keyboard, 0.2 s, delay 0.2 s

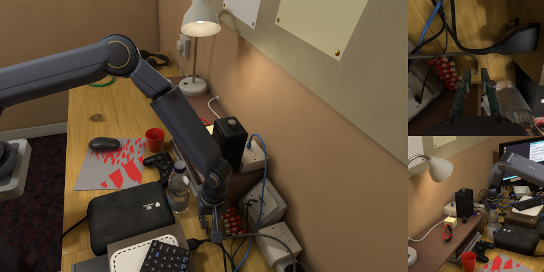R 69 627 349, 2 100 4, -99 3 -11, 21. Camera 678, 6 66 75, 100 -9 0

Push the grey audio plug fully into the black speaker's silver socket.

> a1 f11 w4 q1
